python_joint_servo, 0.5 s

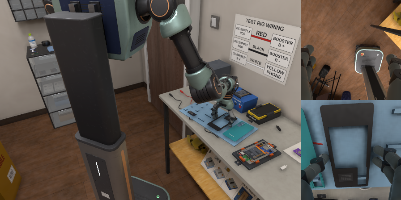R joints -5 28 78 29 -74 -68, 372 -427 24, 1 1 -100, 46 89 1, 81, tips 0 -50 146, 12 48 147, -12 48 147. L joints 27 11 87 11 -114 89, 540 307 251, 0 0 -100, 0 -100 0, 126, tips 0 75 145, 12 -74 147, -12 -74 147. Torso joints 905. Base. Camera -626 -538 775, 74 41 -54, 45 -89 -6
right.servo_j([-0.091, 0.481, 1.368, 0.511, -1.293, -1.193])
right.gripper.move(0.081)
right.move_thumb(0.000, -0.050, 0.146)
right.move_index(0.012, 0.048, 0.147)
right.move_middle(-0.012, 0.048, 0.147)
left.servo_j([0.463, 0.193, 1.523, 0.189, -1.987, 1.561])
left.gripper.move(0.126)
left.move_thumb(0.000, 0.075, 0.145)
left.move_index(0.012, -0.074, 0.147)
left.move_middle(-0.012, -0.074, 0.147)
torso.move(0.905)
base.move(0.000, 0.000, 0.000)

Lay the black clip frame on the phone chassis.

right.servo_j([-0.088, 0.480, 1.361, 0.511, -1.290, -1.188])
right.gripper.move(0.073)
right.move_thumb(0.000, -0.044, 0.146)
right.move_index(0.012, 0.044, 0.147)
right.move_middle(-0.012, 0.045, 0.147)
